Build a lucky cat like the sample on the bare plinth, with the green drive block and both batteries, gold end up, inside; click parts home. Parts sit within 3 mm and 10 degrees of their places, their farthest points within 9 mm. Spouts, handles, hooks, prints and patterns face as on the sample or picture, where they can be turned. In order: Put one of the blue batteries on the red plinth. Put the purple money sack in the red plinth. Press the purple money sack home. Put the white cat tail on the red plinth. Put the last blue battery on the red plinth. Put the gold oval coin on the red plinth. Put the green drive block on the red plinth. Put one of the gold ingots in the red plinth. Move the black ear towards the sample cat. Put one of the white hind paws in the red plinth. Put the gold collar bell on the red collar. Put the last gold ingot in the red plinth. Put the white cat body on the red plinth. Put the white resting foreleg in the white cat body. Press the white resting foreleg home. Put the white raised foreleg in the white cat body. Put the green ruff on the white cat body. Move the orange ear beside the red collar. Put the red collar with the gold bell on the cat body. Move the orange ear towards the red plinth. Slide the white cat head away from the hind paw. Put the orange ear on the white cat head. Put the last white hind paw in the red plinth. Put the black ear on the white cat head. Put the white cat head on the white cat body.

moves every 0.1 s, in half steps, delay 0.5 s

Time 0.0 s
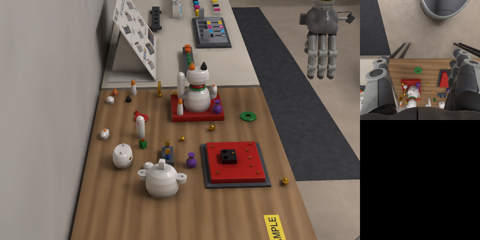C533 R608671601500600500499500400152t500408676i530590678m500590678r470590678e690577551

hold
R494486489500498500500
R487466470500494500500
R478442447500488500500
R469424430500482500500
R464416420500476500500
R464416420500476500500
R467430428500480498500
R473452439500486498500
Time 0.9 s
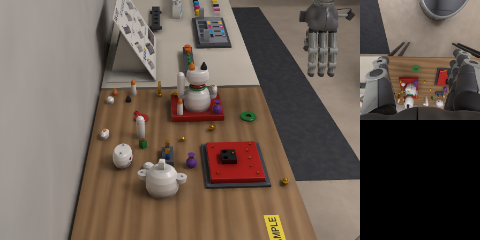C533 R606665596500600500502500400152t500408676i530590678m500590678r470590678e690576550

R480480459500492500500
R491502479498496500500
R497510492498498500500
hold
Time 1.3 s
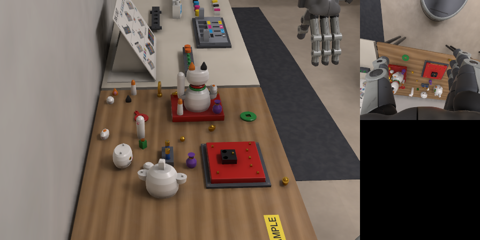C533 R599647579499600500519501402152t500408676i530590678m500590678r470590678e692575545

hold
hold
hold
B500500499
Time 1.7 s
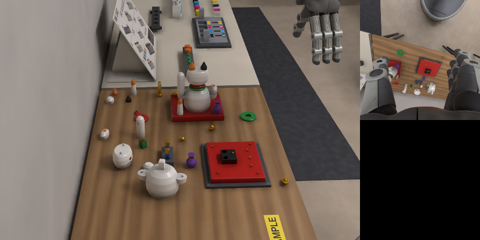C533 R595644571500600500525500403152t500408676i530590678m500590678r470590678e690576544

B500500492
B500500481
R500500502 B500500467
R501500504 B500500456
B500500446
B500500437
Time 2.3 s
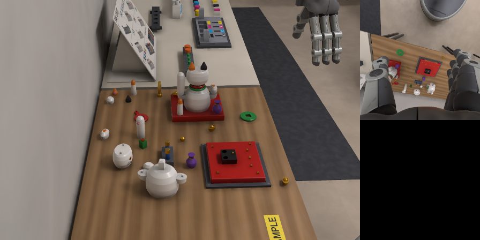C533 R595644571500600500525500403152t500408676i530590678m500590678r470590678e690576545

B500500431
B500500427
R502500502 B500500426
B500500426
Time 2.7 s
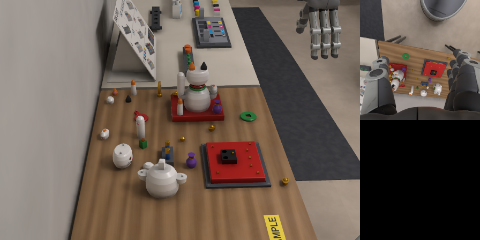C533 R598644581500600500518500402152t500408676i530590678m500590678r470590678e691576548

B500500430
B500500434
B500500441
R498498498 B500500450
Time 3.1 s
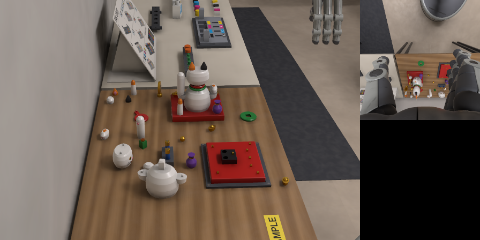C533 R612644609500600500495500400152t500408676i530590678m500590678r470590678e694576555

B500500462
R498500498 B500500474
B500500486
R498500498 B502500496
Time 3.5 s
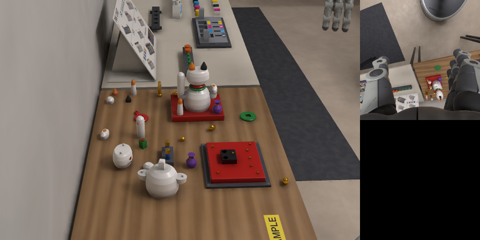C533 R628644631500600500476500403152t500408676i530590678m500590678r470590678e700576562

B509500501
B519500501
B528500501
B537500501
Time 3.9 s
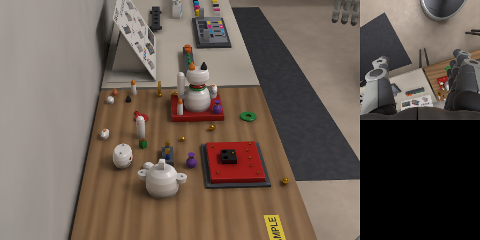C533 R643644644500600500462500407152t500408676i530590678m500590678r470590678e703576566

B545500501
B552500500
B558500500
B562500500
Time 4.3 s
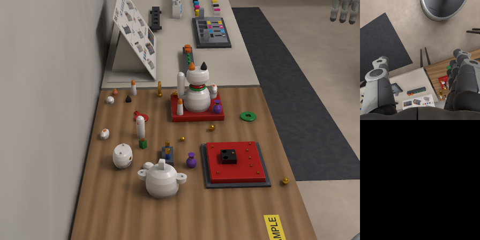C533 R641644647500600500461500408152t500408676i530590678m500590678r470590678e700576568

B565500501
B567500501
B567500501
B566500501
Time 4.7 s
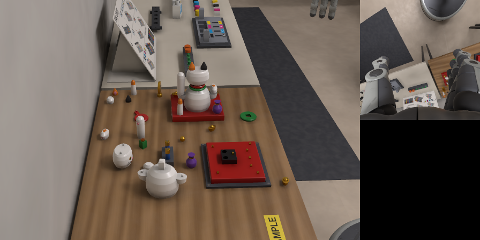C533 R625644659500600500461500408152t500408676i530590678m500590678r470590678e685576580

B563500501
B559500500
B554500500
B547500500
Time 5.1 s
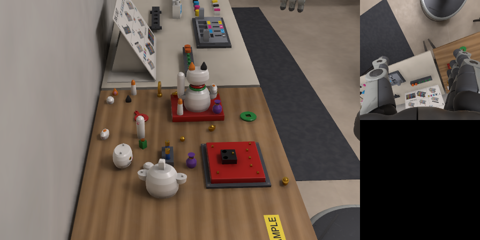C533 R602644676500600500461500408152t500408676i530590678m500590678r470590678e662576597

B539500501
B531500501
B522500500
B513500500
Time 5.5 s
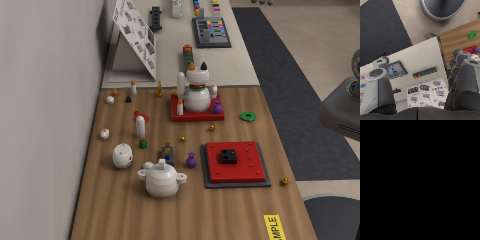C533 R582644692500600500462500408152t500408676i530590678m500590678r470590678e640576615

B504500502
B500500509
B499500520
R498500498 B500500533
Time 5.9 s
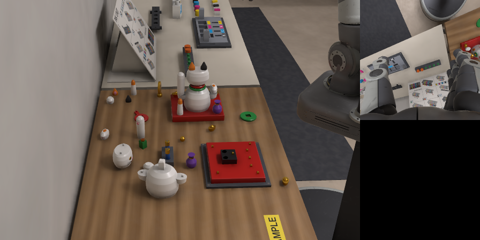C533 R565644704500600500462500408152t500408676i530590678m500590678r470590678e625576626

B500500545
B500500554
R500500498 B500500562
B500500568
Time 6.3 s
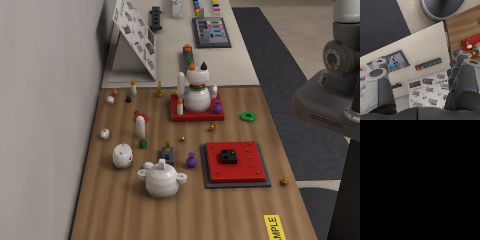C533 R562644705500600500463500407152t500408676i530590678m500590678r470590678e622576627

R500500498 B500500573
B500500575
B500500575
R500500500 B500500573
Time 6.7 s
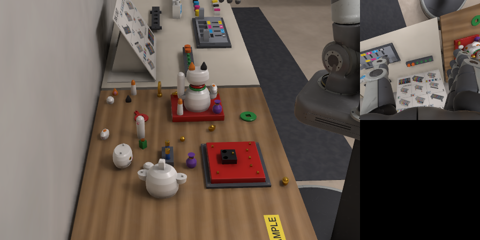C533 R548644693500600500475500403152t500408676i530590678m500590678r470590678e619576624

B500500569
B500500563
B500500556
R500500502 B500500547
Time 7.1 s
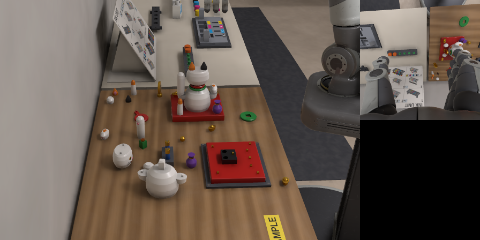C533 R532644672500600500494500400152t500408676i530590678m500590678r470590678e614576617

B500500536
B500500524
R500500502 B500500512
R501500504
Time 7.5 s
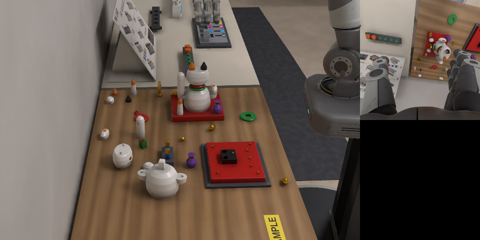C533 R517644642500600500518500402152t500408676i530590678m500590678r470590678e611576609

hold
hold
hold
Ri500501500r500501500
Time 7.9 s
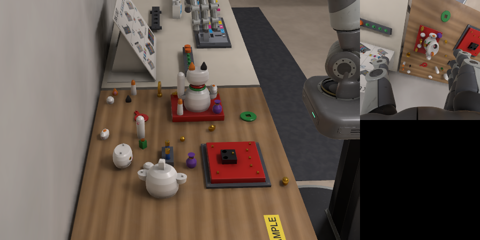C533 R513644626500600500530500405152t500408676i530590678m500590678r470590678e609576605

Ri500507497r500507497
Ri500517491r500517491
Ri500524487r500524487
Ri500522487r500522487
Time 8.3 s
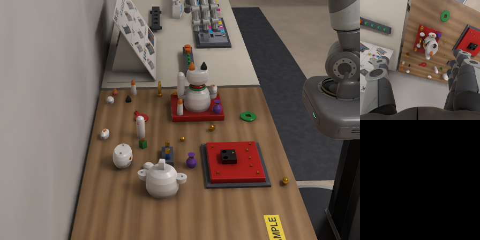C533 R513644626500600500530500405152t500408676i530590678m500590678r470590678e609576604

Ri500517488r500517488
hold
hold
Ri500505496r500505496
R500502498t500505500i500506495m500495500r500506495
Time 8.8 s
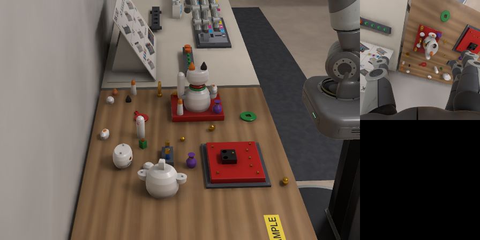C533 R513644626500600500530500405152t500407676i530610668m500590678r470610668e609576604

R497506490t500512500m500488500
R495512481500502500500
R492520473500506500500t500510499m500490499
R489524467500512500500t500508499m500489499
R488530459500522500500t500507500m500489500
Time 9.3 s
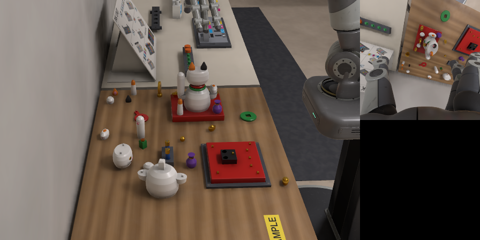C533 R513644626500600500530500405152t500407676i530619662m500590678r470619662e609576604

R487534451500530500500t500507500m500488500
R486534449498536500500t500507500m500487500
R484536450498542500500t500507500m500488500
R484536450498546500500t500508500m500488500
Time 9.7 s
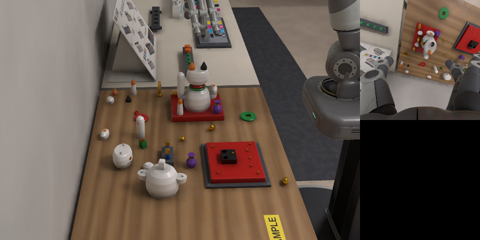C533 R512647622500600500527500404133t500420676i530623658m500576678r470623658e609576604

R484536448498546502500t500508499m500488500
R486536447498544502500t500509500m500488500
R486536449498544500500t500509500m500488500
R484536450498546500500t500510500m500488500
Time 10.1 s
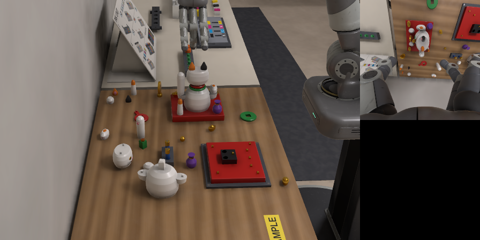C533 R508655611500600499502499400110t500428676i530623658m500561678r470623658e607576603

R484536450498546502500t500510500m500488500
R486536449498546502500t500510500m500488500
R486536449498546502500t500510500m500488500
R484536450500544502500t500512500m500489500
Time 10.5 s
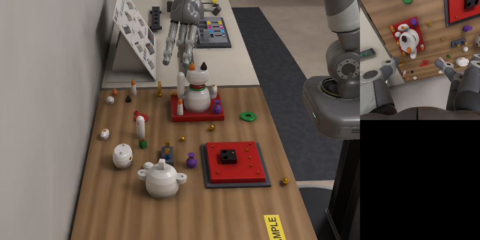C533 R505663599500600499467499406087t500437676i530623658m500547678r470623658e603577601

R486536447500544500500t500512500m500495500
R486534447498546502500t500512500m500496500
R484536450498546502500t500512500
R486536449498546502500t500512500
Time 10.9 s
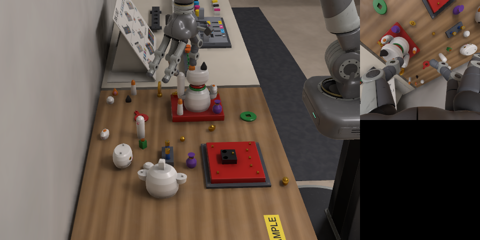C533 R502670589499600498439498420066t500446676i530623658m500535678r470623658e599579598

R484536448498544502500t500505500
R486534449498544502500t500511497i500499500m500483494r500499500
R486536449498546502500t500504500i500501499m500500501r500501499
R484536448500546502500t500510497i500500499m500488496r500500499
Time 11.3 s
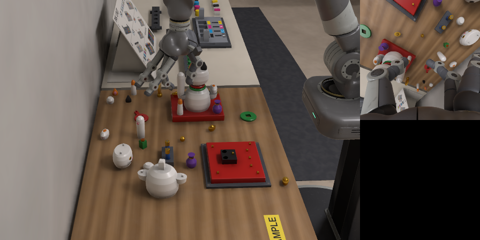C533 R498680577498600499413498450042t500460676i530623658m500526678r470623658e593581595

R484538450500544502500t500502501i500505496m500509503r500505496
R487538453500540502500
R490536459498532502500i500503497r500503497
R489534465498524502500i500504496r500504496
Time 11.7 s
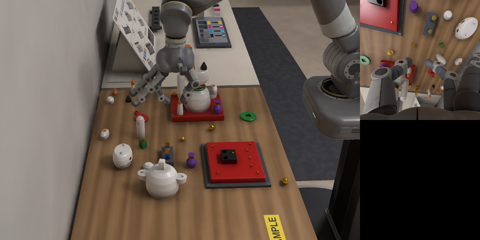C533 R495687567497600499402497479030t500468676i530623659m500522677r470623659e588584590

R492532473500516500500m500501500
R495528481500508500500i500503497r500503497
R496526486500504502500
R499518494i500503497r500503497
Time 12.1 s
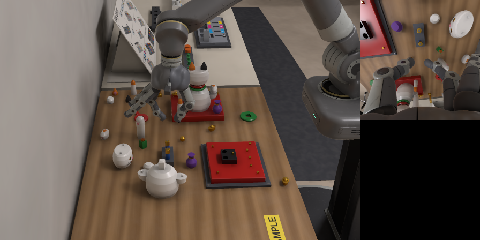C533 R491696554496600501401496516025t500474675i530622659m500522678r470622659e581589583

R500514498i500503497r500503497
R500510500498500500500
R500506500i500503497r500503497
R500502500i500503497r500503497
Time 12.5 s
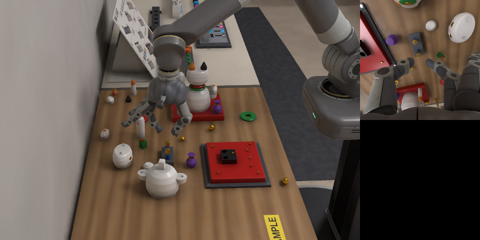C533 R490703549496600502404496526028t500474676i530621661m500524678r470621661e577592579

Ri500503497r500503497
Ri500506494r500503497
Rr500503497
hold
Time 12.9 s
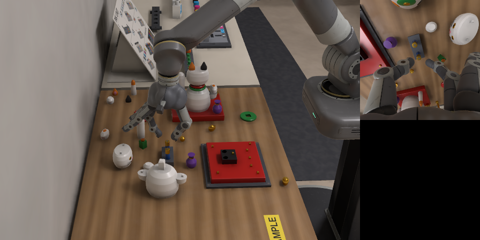C533 R490706548496600501404495527028t500474676i530619662m500524678r470619662e576593578

Rr500505496
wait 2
R500520500r500505496
R502538498r500505496
R502538498
R502526500
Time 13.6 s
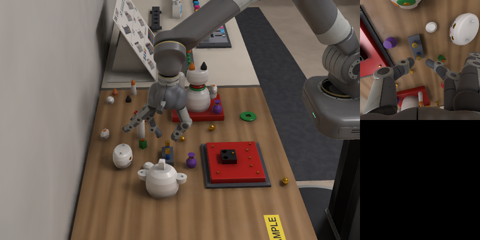C533 R490706548495600501404495527028t500474676i530619662m500524678r470616665e576593578

R502512500
R500504500
hold
hold
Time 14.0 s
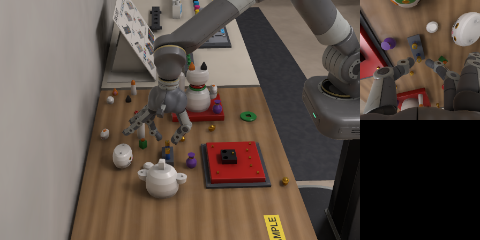C533 R490709548495600501404495527028t500474676i530619662m500524678r470621660e574595577

Rt500504500m500495500
Rt500505500
Rt500505500m500495500
Rt500505500m500495500
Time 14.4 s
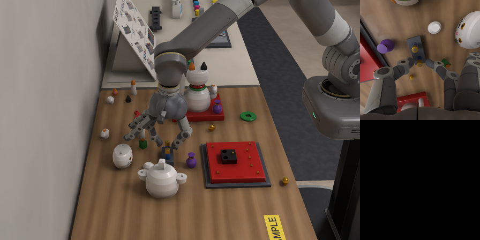C533 R490714548495600501404495527028t500474676i530619662m500524678r470625657e573596577

Rt500505500m500495500
Rt500505500m500495500
Rt500505500m500495500
Rt500502499m500496498
Rt500507497i500503497m500488495r500496504
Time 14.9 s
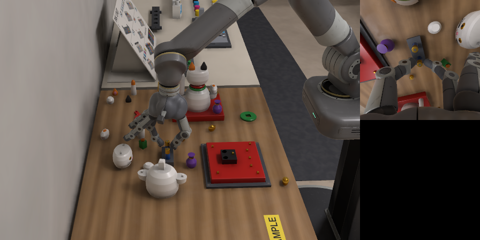C533 R490714548495600501404495527018t500478676i530619662m500520678r470625657e573596577

Rt500512495i500499501m500480491r500493506
R500496500t500514494i500496504m500479490r500493506
R500480500t500514494i500494504m500478490r500492506
R502464500i500494505r500492506
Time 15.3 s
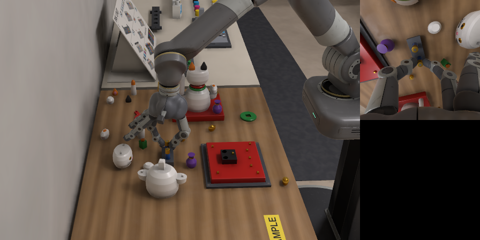C533 R490714548495600501404495527011t500482676i530619662m500516679r470625657e573596577

R510450497i500492505r500492506
R525444490i500492505r500492505
R555450478i500493504r500492505
R586464467i500493504r500493505
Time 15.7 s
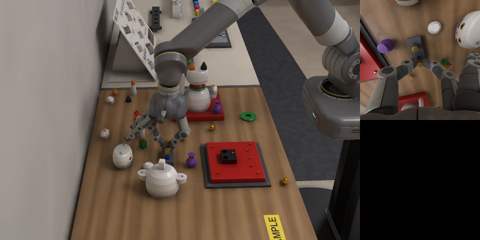C533 R490713548496600501404495527008t500483675i530615665m500514678r470618662e573596577

R605476460i500494503r500492505
R611482459i500494503r500495503
R611486459r500501499
R603492460i500496502r500501499
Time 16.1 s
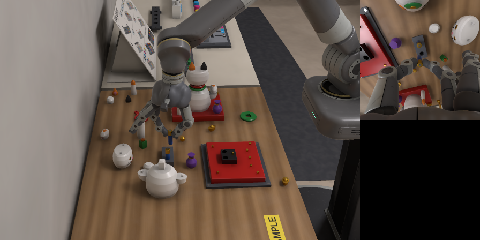C533 R494702546495600501404495527008t500483675i530606671m500514678r470609669e579591578

R580508468i500496501r500499500
R553522478
R529524490i500498501r500497501
R510518497r500496501
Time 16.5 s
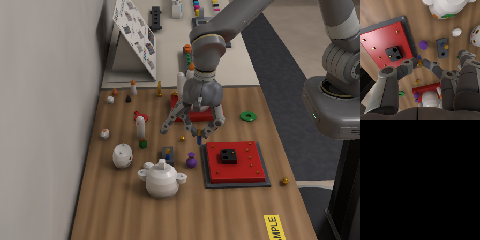C533 R514698538495600501404495527008t500483675i530600674m500514678r470601674e595582579

R500510500
Rr500496502
R500500500
hold
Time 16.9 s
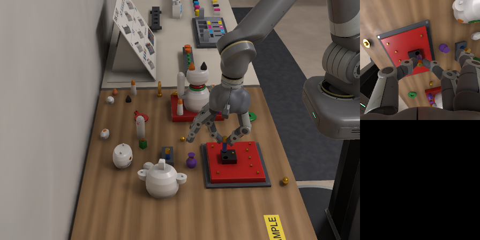C533 R533700531495600501404495527008t500483675i530595676m500514678r470600674e604579580

hold
hold
R500502502
R500506502
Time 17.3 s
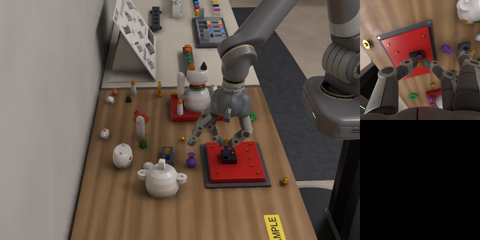C533 R533701531495600501404495527008t500483675i530595677m500514678r470596675e604579579

R500510500500500502500
R502510498
R502510500
R500510500
R498510500
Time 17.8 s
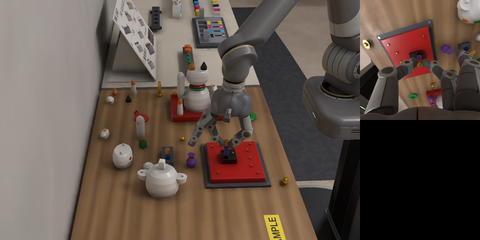C533 R534702531495600501404495527008t500483675i530595677m500514678r470595676e604579579

R500508500
R500508500
R500508500
R500508500
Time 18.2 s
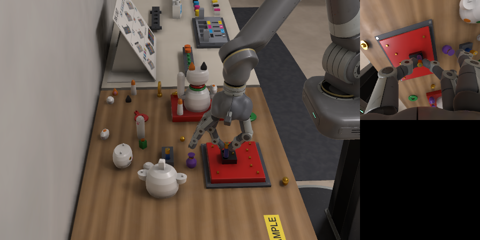C533 R534704531495600501404494527008t500483675i530595677m500514678r470595676e603579579

R500508500
R500508502
R500508502
R500506500
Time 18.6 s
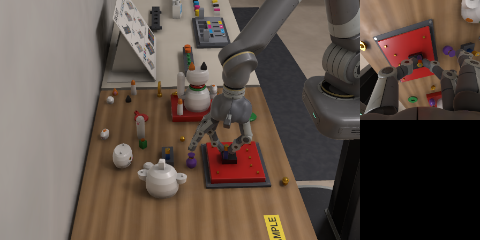C533 R534706531495600501404495527008t500483675i530595677m500514678r470595676e602580578

hold
hold
hold
Rt500507498m500489496
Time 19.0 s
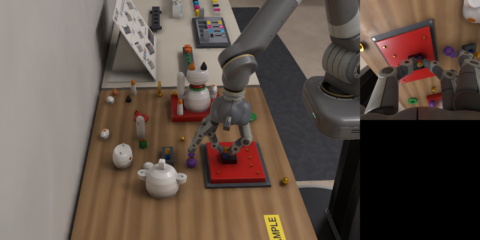C533 R533708531495600501404494527008t500483675i530595677m500514678r470595676e601580577

Rt500501500m500499500
Rt500498500m500501500
Rt500497500m500503500
Rt500496499m500503499
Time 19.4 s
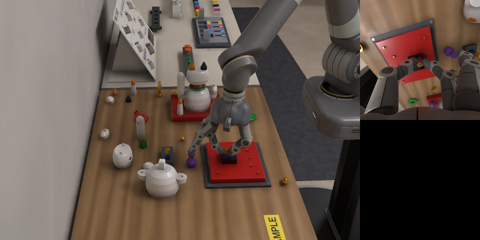C533 R533709531495600501404494527008t500483675i530595677m500514678r470595676e601580577

Rt500492500i500509496m500509500r500509496
Rt500486500i500517491m500515500r500517491
Ri500518489r500521487
Ri500515490r500519487
Ri500513491
Ri500511491r500509493
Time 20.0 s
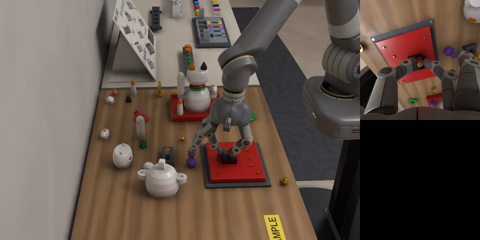C533 R533709531495600501404494527015t500479675i530595677m500518678r470595676e601580577

Ri500508494
Ri500504496r500503497
Ri500505496
hold
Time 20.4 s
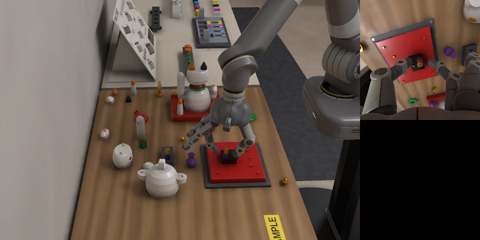C533 R533709531495600501404494527041t500467676i530614665m500531678r470618663e601580577

Ri500501499r500504496
R500490500
R500474500
R498460502500504500500
